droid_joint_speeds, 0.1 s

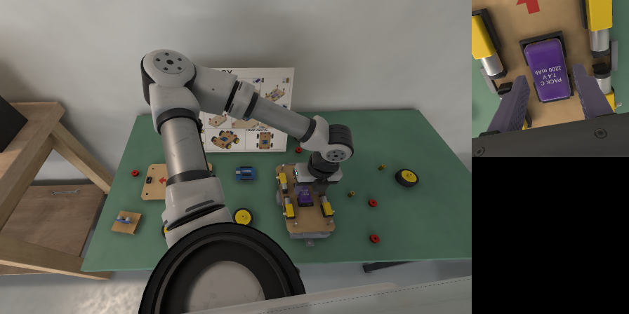R joints -17 104 103 131 88 71 73, 491 -259 73, 0 0 -100, -8 -100 0, 47. Torso joints 653. Base. Head -7 54. Camera 242 -9 635, 58 -7 -81, -13 -99 0

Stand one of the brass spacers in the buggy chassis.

[0.33, 0.03, -0.19, -0.40, -0.41, 0.23, 0.44, 0.57, 0.000, 0.000, 0.000, 0.00, 0.00, 0.00]
